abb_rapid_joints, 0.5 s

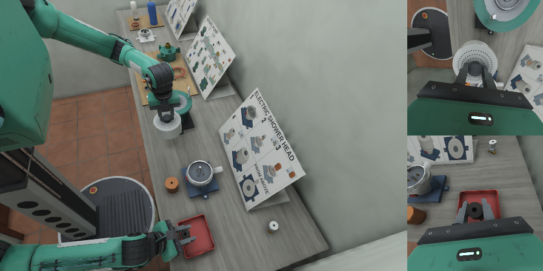R joints -25 11 13 111 40 -39 148, 448 -356 78, 78 15 -61, 20 -98 1, 31. L joints 40 24 -61 113 -131 108 156, 456 63 223, 0 -1 -100, 100 -8 0, 33. Torso joints 844. Base. Camera 423 -547 915, 18 57 -81, 96 -26 3
T_ROB_R: MoveAbsJ [-25.4,10.7,13.0,110.5,39.7,-38.9,148.0], vmax, fine, tool0;
T_ROB_R: g_MoveTo 31.0;
T_ROB_L: MoveAbsJ [40.3,23.5,-60.6,112.9,-131.0,108.3,155.9], vmax, fine, tool0;
T_ROB_L: g_MoveTo 32.7;
Set_torso [843.8];
Set_base [0.0,0.0,0.0];

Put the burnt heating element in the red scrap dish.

T_ROB_R: MoveAbsJ [-25.2,10.3,13.1,109.7,39.4,-38.4,147.9], vmax, fine, tool0;
T_ROB_R: g_MoveTo 1.2;
T_ROB_L: MoveAbsJ [40.3,23.5,-60.6,113.0,-131.0,108.3,155.9], vmax, fine, tool0;
T_ROB_L: g_MoveTo 0.0;
